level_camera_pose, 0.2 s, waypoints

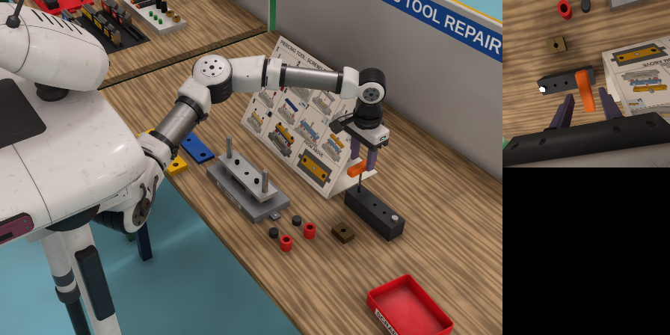R 275 980 1140, 3 100 0, -56 1 83, 46. Base. Camera 1140, 0 66 75, 100 1 0
R569745535503600500444501583046 B500500500

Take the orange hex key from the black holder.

R569754535504600500443502582046
